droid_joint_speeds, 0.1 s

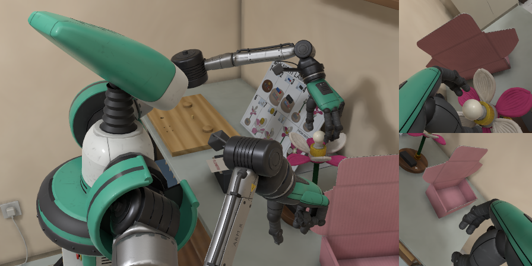R joints 145 110 -86 141 108 -98 19, 279 -319 1135, -1 0 -100, 96 30 -1, 37, tips 15 21 124, 24 73 126, 6 73 126, -10 40 66, -21 39 60. L joints 107 31 -86 67 120 -75 -46, 587 71 1068, 0 0 -100, -14 99 0, 59, tips 16 -10 124, 24 -83 125, 6 -84 125, -10 -41 62, -22 -40 56. Torso joints 235. Base. Camera -39 -837 1649, 26 84 -47, 95 -32 -4

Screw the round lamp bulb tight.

[0.02, -0.03, 0.03, -0.02, 0.03, -0.02, 0.02, 0.61, 0.000, 0.000, 0.000, 0.000, 0.000, 0.000, 0.000, 0.000, 0.000, 0.000, 0.000, 0.000, 0.000, 0.000, 0.000, 0.27, 0.14, 0.02, 0.20, 0.02, -0.07, 0.37, 0.40, 0.000, 0.000, 0.000, 0.000, 0.000, 0.000, 0.000, 0.000, 0.000, 0.000, 0.000, 0.000, -0.001, 0.001, 0.012, -0.010, 0.000, 0.000, 0.00]
